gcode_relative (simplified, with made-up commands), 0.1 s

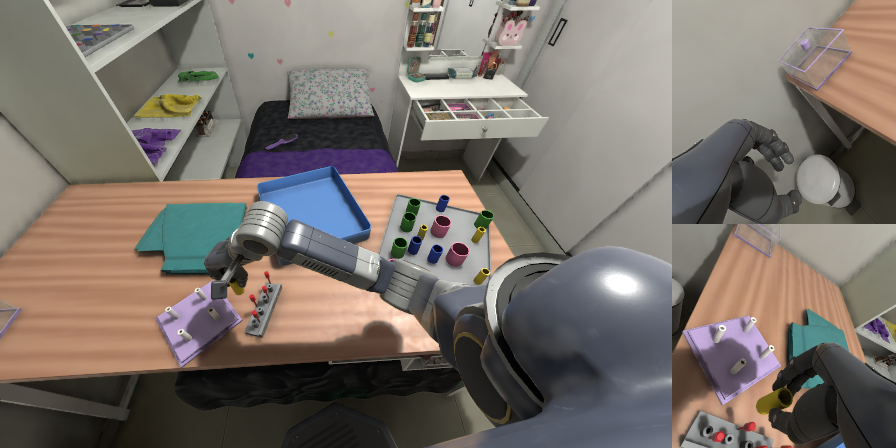R 465 40 138, -1 -1 -100, 71 71 -1, 14, tips 14 32 124, 24 62 125, 6 59 125, -10 43 56, -22 42 51. L 342 496 166, 0 0 -100, -61 -80 0, 29, tips 14 -25 124, 24 -69 125, 6 -69 125, -10 -40 66, -21 -39 60. Base. Head -26 49. Camera 103 -33 665, 59 -29 -75, -44 -90 0

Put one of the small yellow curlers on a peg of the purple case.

T1 G91 G1 X5.7 Y22.9 Z0.1 A0.0 B0.0 C2.6 S0.3
T2 G91 G1 X0.0 Y0.0 Z0.0 A0.0 B0.0 C0.0 S29.1
